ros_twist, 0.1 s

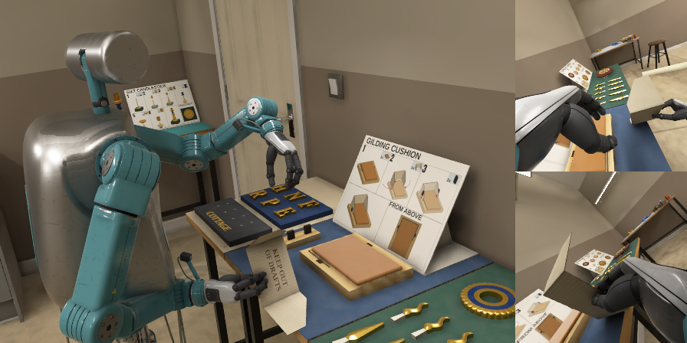R 312 -230 885, 100 -1 2, -1 -99 10, 0, tips 14 40 124, 21 50 126, 4 55 125. L 451 -110 1060, -29 -20 -94, -31 94 -10, 44, tips 15 -18 124, 21 -76 125, 4 -77 125. Base. Camera -104 -1216 1519, 39 86 -32, 89 -44 -11

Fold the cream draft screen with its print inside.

right_twist: {linear: {x: 0.001, y: -0.002, z: -0.030}, angular: {x: 1.72, y: 0.01, z: 0.01}}
right_gripper: {position: 0.001}
right_thumb: {thumb_x: 0.000, thumb_y: 0.000, thumb_z: 0.000}
right_index: {index_x: 0.000, index_y: 0.000, index_z: 0.000}
right_middle: {middle_x: 0.000, middle_y: 0.000, middle_z: 0.000}
left_twist: {linear: {x: 0.000, y: 0.000, z: 0.000}, angular: {x: 0.00, y: 0.00, z: 0.00}}
left_gripper: {position: 0.044}
left_thumb: {thumb_x: 0.000, thumb_y: 0.000, thumb_z: 0.000}
left_index: {index_x: 0.000, index_y: 0.000, index_z: 0.000}
left_middle: {middle_x: 0.000, middle_y: 0.000, middle_z: 0.000}
cmd_vel: {linear: {x: 0.000, y: 0.000}, angular: {z: 0.00}}
